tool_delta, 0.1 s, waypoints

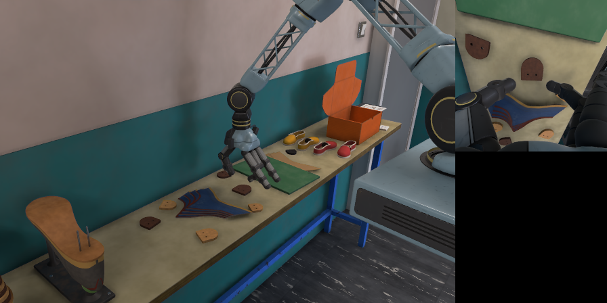R 55 606 1215, 2 100 -1, 79 -2 -61, 58, tips 0 -42 166, 30 124 158, 0 40 168, -30 124 158. Camera 1468, 1 39 92, 100 -1 0

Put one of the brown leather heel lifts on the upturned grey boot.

R500500502500500501501t500499501i500501499m500500500r500501499
